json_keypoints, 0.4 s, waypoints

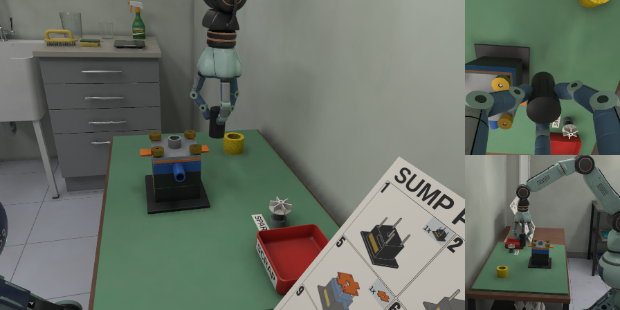R 498 81 179, -1 1 -100, 89 -45 -1, 28, tips 0 -21 145, 20 12 146, -18 11 146. Base. Camera 331 -611 435, 26 86 -45, 96 -26 6
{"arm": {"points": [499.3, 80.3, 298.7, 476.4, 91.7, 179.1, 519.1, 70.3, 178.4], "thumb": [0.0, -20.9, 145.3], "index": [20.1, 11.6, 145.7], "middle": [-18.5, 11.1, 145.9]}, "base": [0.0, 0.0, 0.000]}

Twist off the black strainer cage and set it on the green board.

{"arm": {"points": [562.7, 105.5, 217.1, 553.5, 120.4, 97.3, 570.7, 91.8, 97.0], "thumb": [0.0, 7.5, 128.4], "index": [-15.1, -9.0, 118.5], "middle": [16.5, -9.5, 118.0]}}
